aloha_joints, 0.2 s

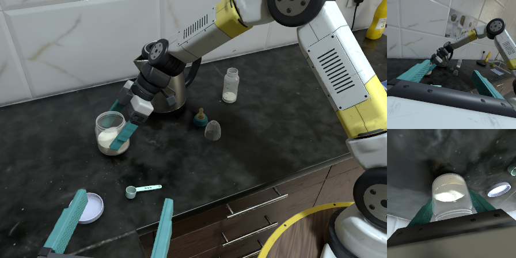R joints 26 40 13 92 37 32 86, 743 -217 61, 46 45 -77, -70 72 0, 86. L joints 41 12 12 123 67 88 43, 485 123 313, 24 -96 -12, -97 -24 2, 110. Camera 309 355 712, 24 -70 -67, -93 -35 3
[0.716, 0.202, 0.212, 2.140, 1.169, 1.536, 0.754, 1.00, 0.455, 0.698, 0.222, 1.610, 0.645, 0.555, 1.508, 0.78]

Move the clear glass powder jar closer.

[0.716, 0.203, 0.212, 2.139, 1.169, 1.535, 0.755, 1.00, 0.473, 0.692, 0.239, 1.652, 0.660, 0.531, 1.478, 0.71]
